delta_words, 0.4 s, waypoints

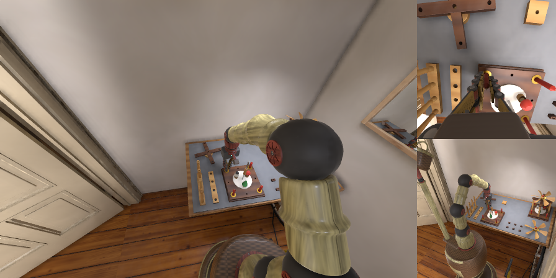R 118 739 470, 0 100 0, 96 0 28, 11. Base. Camera 825, 0 72 69, 100 0 0

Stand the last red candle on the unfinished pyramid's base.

R right 1 down 6 ccw 24 close 10 B500500500
